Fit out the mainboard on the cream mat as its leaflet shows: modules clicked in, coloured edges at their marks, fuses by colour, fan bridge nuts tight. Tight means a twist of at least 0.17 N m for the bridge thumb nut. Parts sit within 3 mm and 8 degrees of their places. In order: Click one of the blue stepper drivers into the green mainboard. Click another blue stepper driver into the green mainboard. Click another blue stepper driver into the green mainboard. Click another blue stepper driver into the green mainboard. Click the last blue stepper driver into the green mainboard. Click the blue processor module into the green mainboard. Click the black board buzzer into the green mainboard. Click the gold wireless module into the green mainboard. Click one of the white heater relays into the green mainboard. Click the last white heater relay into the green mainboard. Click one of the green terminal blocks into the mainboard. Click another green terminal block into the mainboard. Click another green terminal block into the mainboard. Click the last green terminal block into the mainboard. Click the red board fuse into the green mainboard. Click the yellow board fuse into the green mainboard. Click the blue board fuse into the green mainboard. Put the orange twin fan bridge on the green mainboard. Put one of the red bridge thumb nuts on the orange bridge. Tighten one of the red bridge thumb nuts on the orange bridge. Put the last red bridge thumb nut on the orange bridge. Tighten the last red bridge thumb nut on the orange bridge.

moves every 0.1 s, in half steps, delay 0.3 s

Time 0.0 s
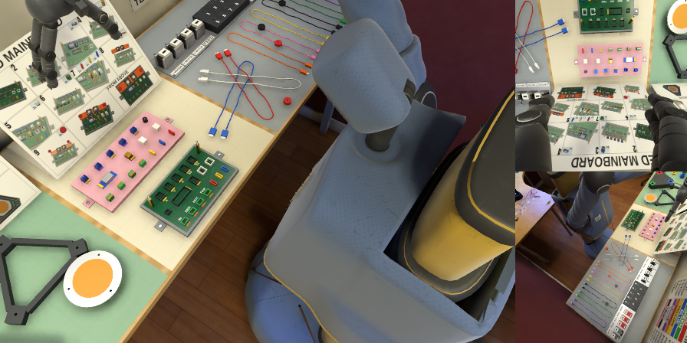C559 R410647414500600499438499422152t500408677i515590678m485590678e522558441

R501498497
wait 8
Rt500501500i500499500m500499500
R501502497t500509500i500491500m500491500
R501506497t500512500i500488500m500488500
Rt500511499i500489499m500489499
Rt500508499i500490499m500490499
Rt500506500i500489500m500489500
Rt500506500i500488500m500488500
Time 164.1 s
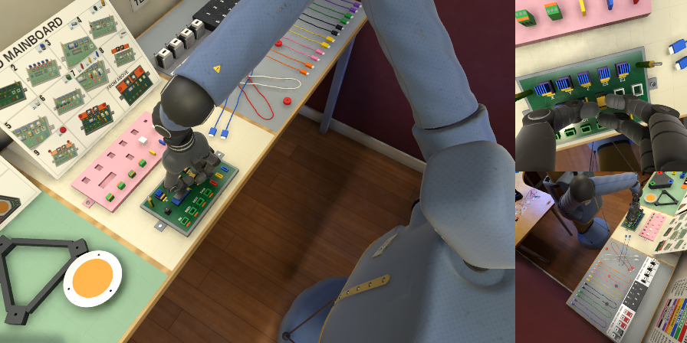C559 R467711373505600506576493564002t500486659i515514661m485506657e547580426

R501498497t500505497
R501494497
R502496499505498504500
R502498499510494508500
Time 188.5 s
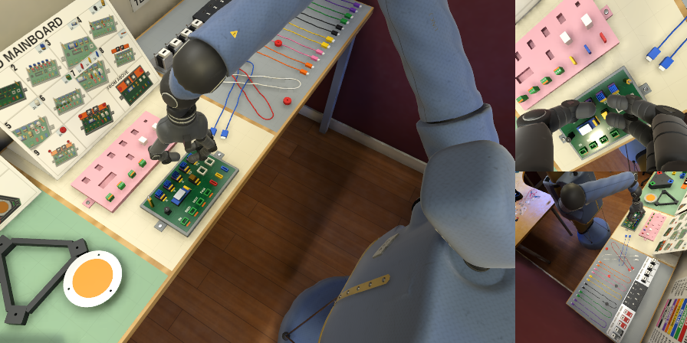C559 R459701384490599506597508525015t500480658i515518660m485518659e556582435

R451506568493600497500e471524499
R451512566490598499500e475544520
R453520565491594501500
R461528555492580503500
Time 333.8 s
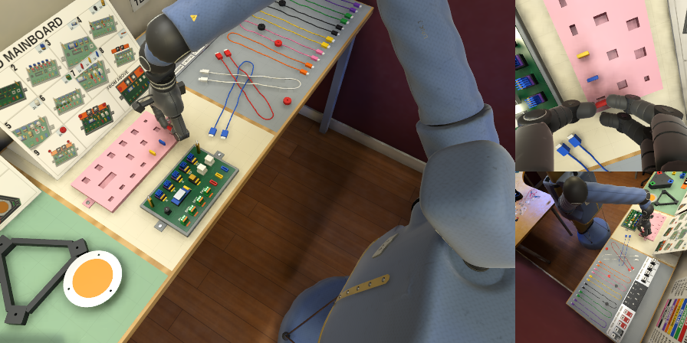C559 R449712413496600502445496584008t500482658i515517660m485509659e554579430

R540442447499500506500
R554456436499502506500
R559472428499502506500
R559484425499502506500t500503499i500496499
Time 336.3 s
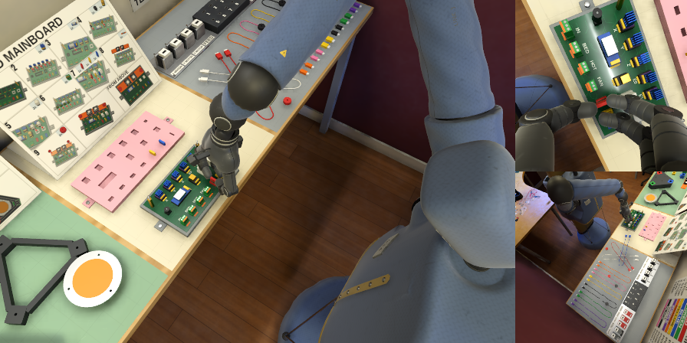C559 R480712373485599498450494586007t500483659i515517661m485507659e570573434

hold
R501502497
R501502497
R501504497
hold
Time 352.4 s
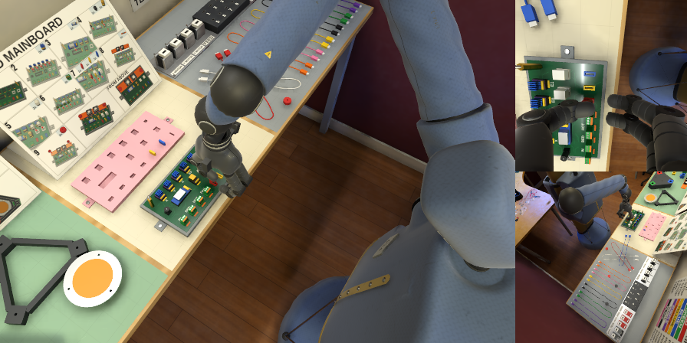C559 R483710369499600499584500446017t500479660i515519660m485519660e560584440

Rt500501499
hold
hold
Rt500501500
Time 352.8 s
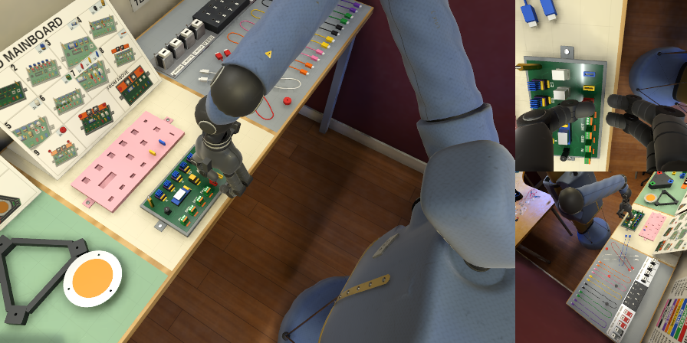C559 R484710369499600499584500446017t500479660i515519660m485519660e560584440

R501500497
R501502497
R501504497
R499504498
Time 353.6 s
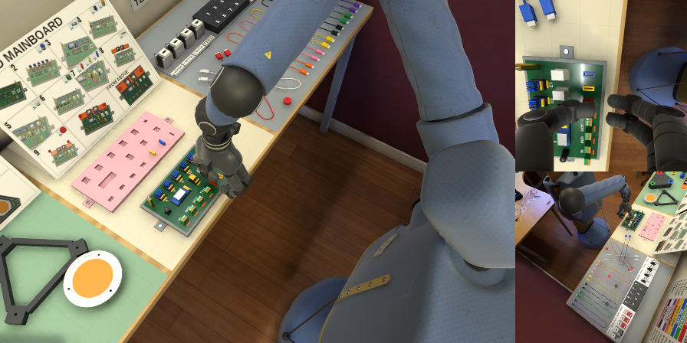C559 R484710369500600499584500446014t500482658i515519660m485519660e560584440

Rt500496503
hold
Rt500495504
R501502497
R501498497t500495504
R501494497t500495504
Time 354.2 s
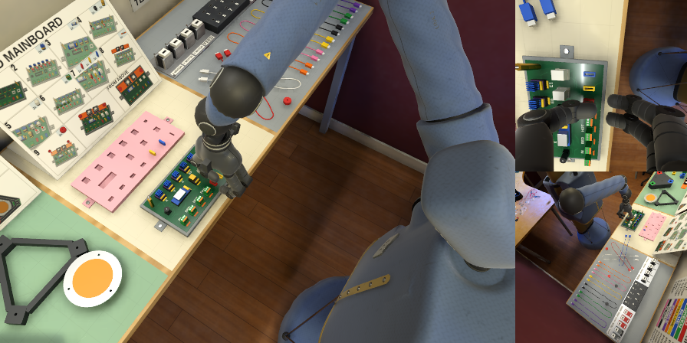C559 R483710369499600499584500446014t500482656i515519660m485519660e559584440

R501492497
R500490500
R495492503
R492494503t500501499
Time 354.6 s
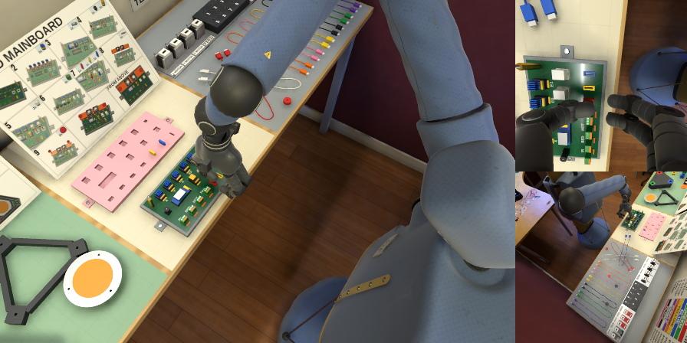C559 R483710369500600499584500446017t500479659i515519660m485519660e560584440

R491498501t500503498
hold
hold
R500498500
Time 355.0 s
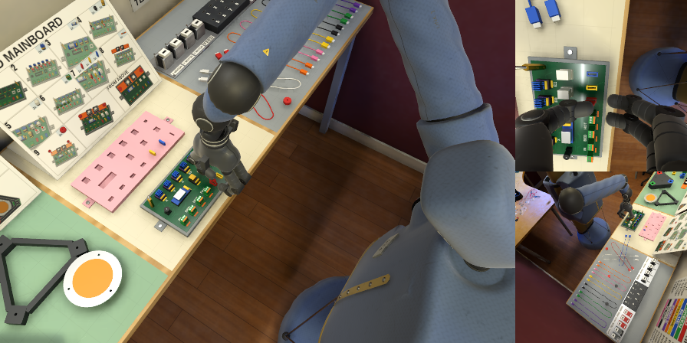C559 R482709370500600499584500446019t500477660i515519660m485519660e560584440

hold
hold
R501500497
R501504497
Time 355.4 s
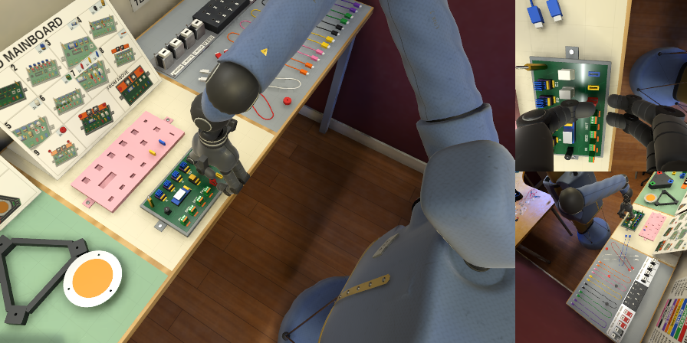C559 R482709370500600499584500446017t500479659i515519660m485519660e560584440

R502506499
R502506499
R501506497
R501510497e498504504
R501512497e497506502
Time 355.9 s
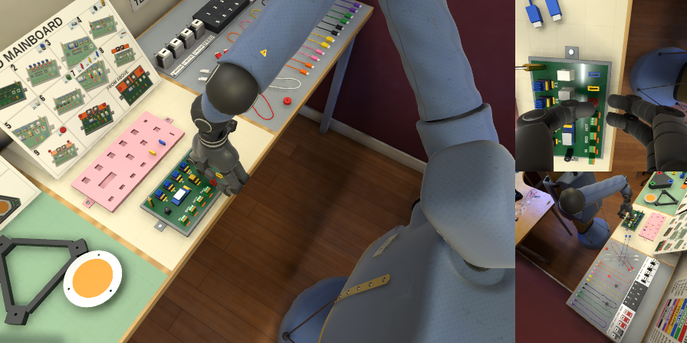C559 R482710370500600499584500446016t500480659i515519660m485519660e559585440

R502516496e494510506
R502518496e491514508
R502520496e491514508
R504522495t500499505e491514508
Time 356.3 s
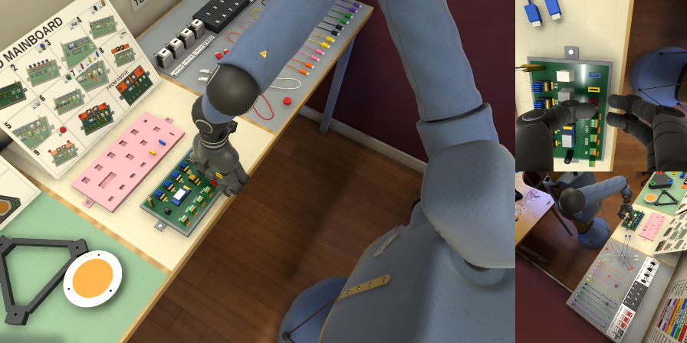C559 R482711371499600499584500446015t500481656i515519660m485519660e559584440

Rt500498506e493512507
R503514498t500496507
Rt500495507
Rt500494508
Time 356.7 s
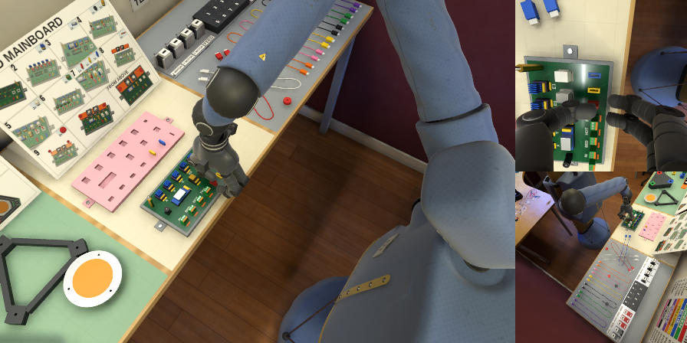C559 R482713370499600499584501446013t500483654i515519660m485519660e558585440

Rt500493509
Rt500492509
Rt500491510
Rt500490510
Rt500489510
Rt500488511
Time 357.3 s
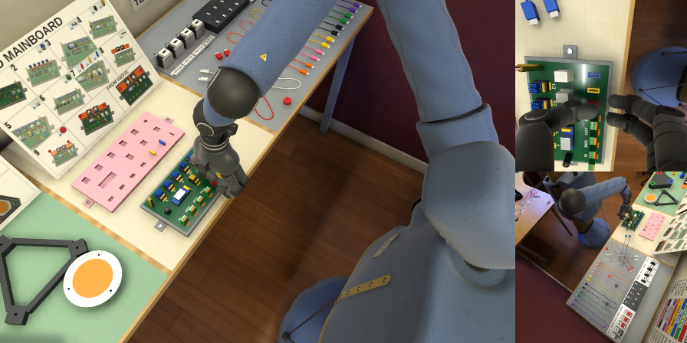C559 R482712370498600500584501446012t500484656i515519660m485519660e558585440

Rt500487511
hold
Rt500486511
Rt500486511
Rt500485511
Rt500485511
Rt500484511
hold
Rt500484511
hold
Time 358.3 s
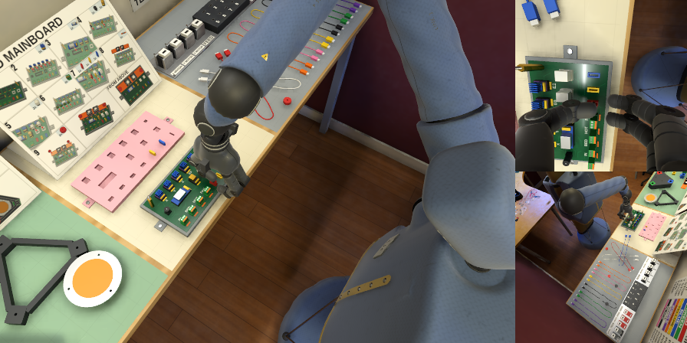C559 R482712370498600500584502446014t500482657i515519660m485519660e559585440

Rt500484510
hold
R500514500
R500504500
R496492500498500497500t500485509
R492480503498502497500
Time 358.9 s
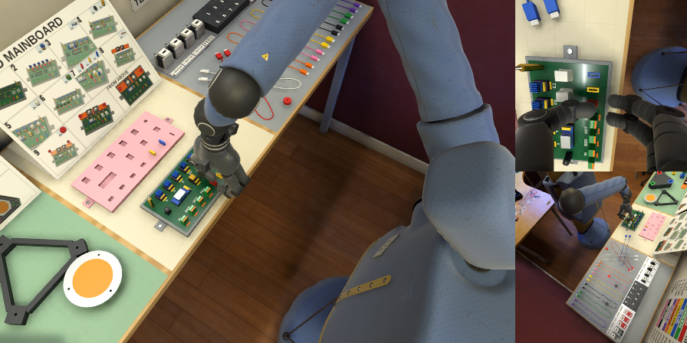C559 R482712370498600500584502446016t500480658i515519660m485519660e559585440

R476474510498506497500t500491505i500501500m500501500
R454474521498512497500t500504498e489496490
R432480531501518497500t500510493i500502500m500502500e473498484
R416486539501522497500t500510493i500501500m500501500e461508482
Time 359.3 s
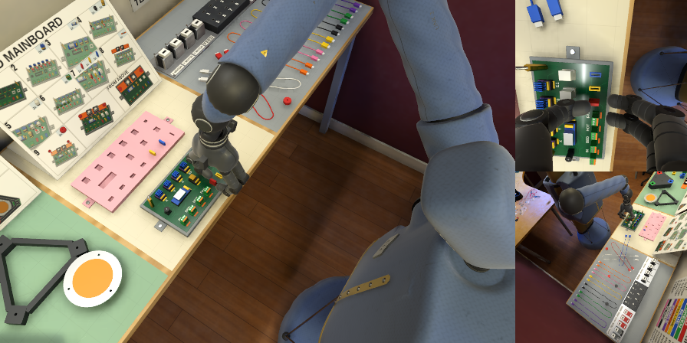C559 R481709371499600499584500446027t500469666i515519660m485519660e560584440

R407492544501524497500t500505495i500501500m500501500e453516482
R405494548501524497500t500502498e450518480
R405498548501524497500e444522478
R404504546499524498500e441526478
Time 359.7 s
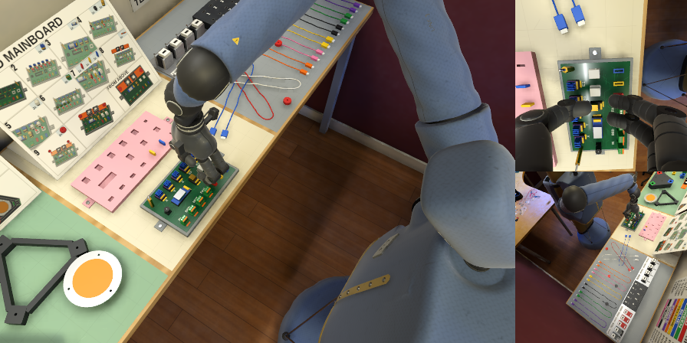C559 R468705377502600498577498436022t500475661i515520660m485520660e555584437

R412510543500522500500
R423514536502518499500
R448518526502514499500
R470518512501508502500
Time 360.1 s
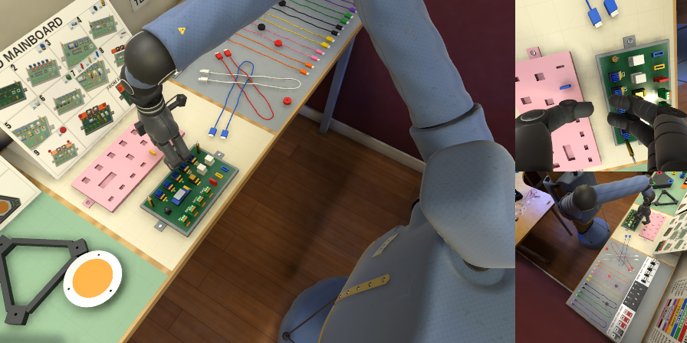C559 R448706388505600496564494424020t500477659i515520660m485520660e544588432

R490514504
hold
R501500497
hold
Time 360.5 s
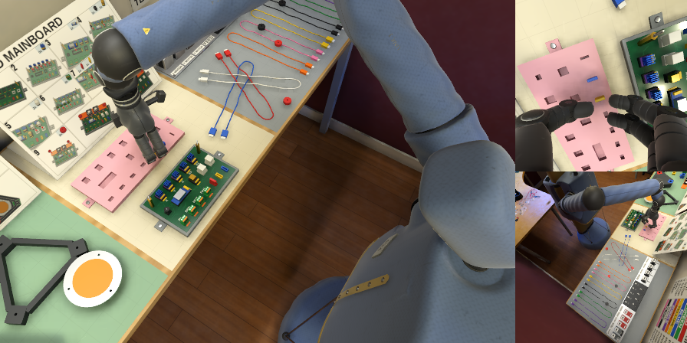C559 R436710394506600496556493417020t500477659i515520660m485520660e535594429

hold
R501506497
R500512496502502499500
R500518496
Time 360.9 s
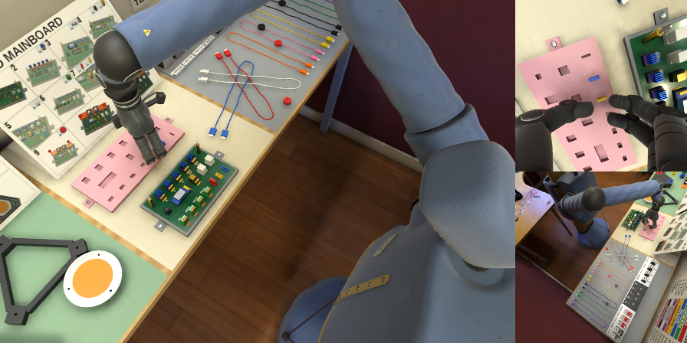C559 R435711394505600496556494417020t500477659i515520660m485520660e535594430

R500520496
R501516497
R501510497
R501504497
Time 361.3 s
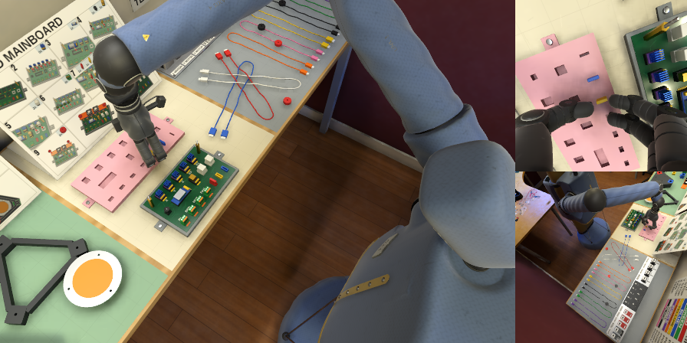C559 R435714394505600497555494417020t500477659i515520660m485520660e534595430

R501502497
hold
hold
hold
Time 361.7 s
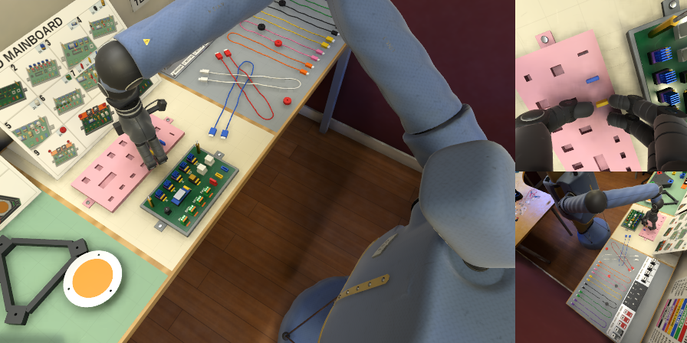C559 R435716394505600497555494417020t500477659i515520660m485520660e533597430

R503498498499500503500
R505498497t500504500i500495500m500496500
Rt500505500m500495500
Rt500505500i500495500m500495500
Rt500499500i500499500m500495500
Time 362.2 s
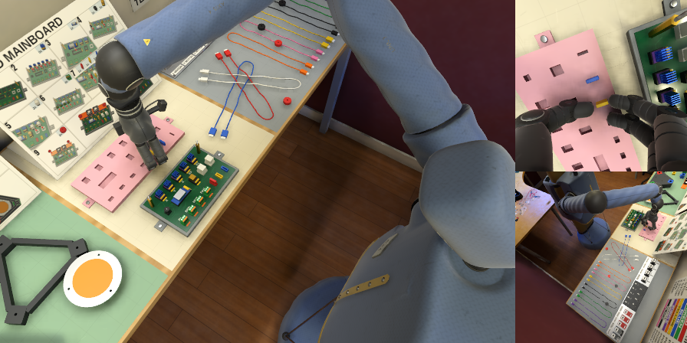C559 R435716394504600496555495417020t500477659i515520660m485520660e533597431

Rm500495500
Rm500495500
Rm500495500
Rm500495500
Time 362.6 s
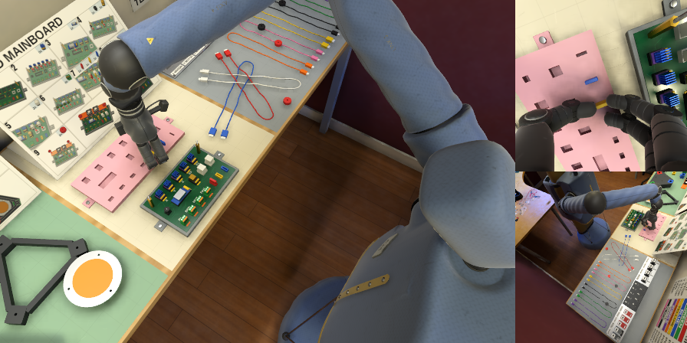C559 R436716394504600496555495417012t500481659i515517661m485515660e534598432

Rt500502499i500498499m500500499
Rt500504498i500497498m500500499
Rt500505498i500496498m500500499
hold
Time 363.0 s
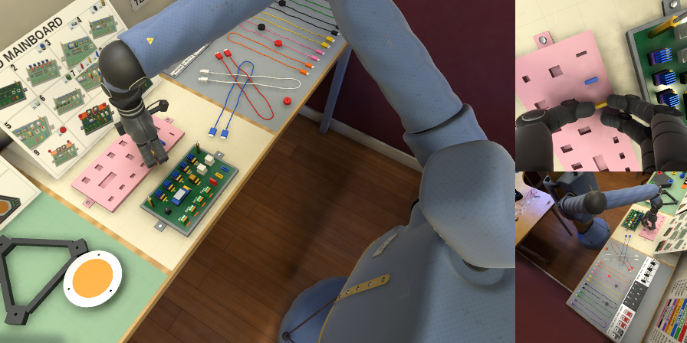C559 R436716394504600496555495417011t500479659i515517661m485509660e534598432

Ri500496498m500499499
R501494497i500495498
R501488497m500499500
R501482497
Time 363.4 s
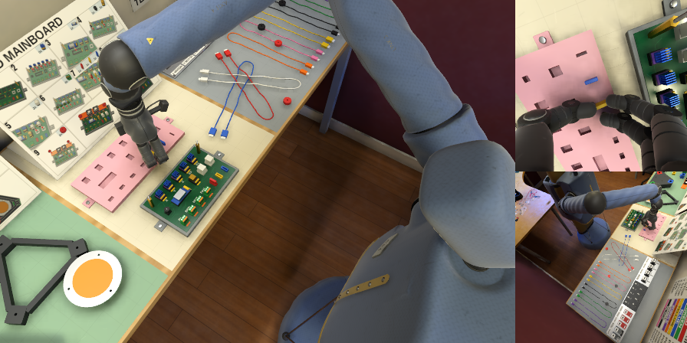C559 R436716394504600496555495417008t500482658i515516660m485509659e534598432

R502480499e502490492
R502482499
R501484497
hold
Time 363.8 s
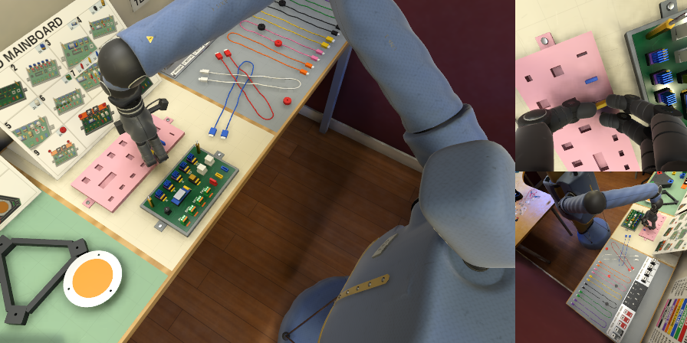C559 R436715394504600496555495417008t500482658i515516660m485508659e534597432

hold
hold
R501504497
R501508497
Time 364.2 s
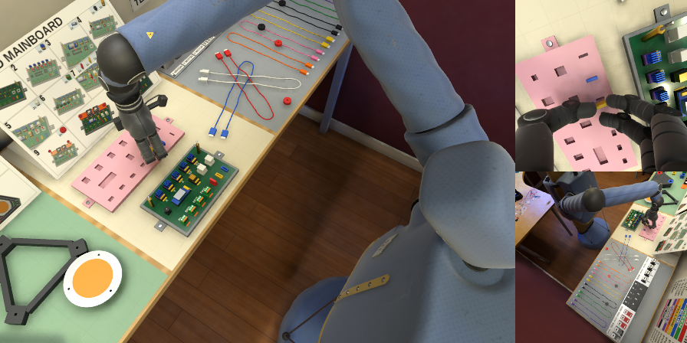C559 R436712394504600496555495417008t500482658i515516660m485508659e535595430

R502512499t500503499
R502512499
R501510497
R501508497t500502499i500497499
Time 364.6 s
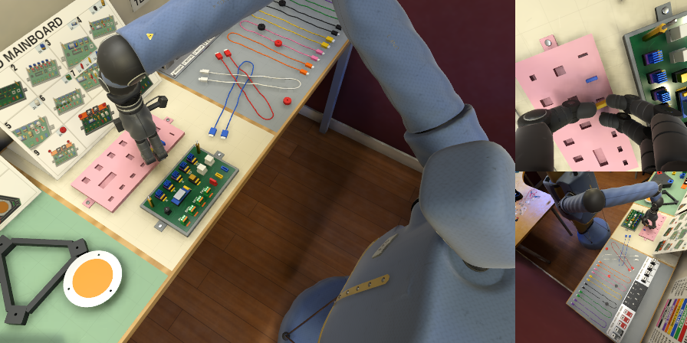C559 R436713394504600496555495417008t500482658i515516660m485508659e535595431

Rt500501500i500499500
Rt500499500i500501500m500501500
Rt500498500i500502500m500503500
Rt500496500i500503499m500504500
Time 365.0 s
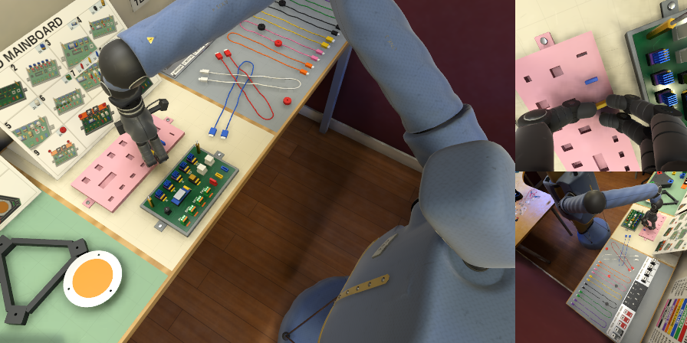C559 R436716394504600496555495417008t500482658i515516660m485508659e534597431

Rt500495499i500504499m500505500
R499498498t500497500m500510501
Rt500499500i500501500
Rt500501501
